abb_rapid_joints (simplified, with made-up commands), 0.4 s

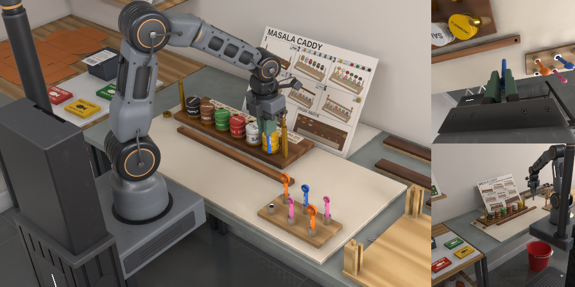R joints 20 8 119 0 52 -16, 410 -127 187, 1 -1 -100, -6 -100 1, 11. Torso joints 504. Base. Camera -656 -1101 1096, 56 62 -55, 70 -71 -9
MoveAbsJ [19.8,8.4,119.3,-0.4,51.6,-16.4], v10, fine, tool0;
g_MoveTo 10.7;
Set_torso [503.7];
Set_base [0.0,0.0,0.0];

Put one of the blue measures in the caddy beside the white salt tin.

MoveAbsJ [10.1,15.4,109.9,0.0,54.2,-39.1], v300, fine, tool0;
g_MoveTo 0.0;
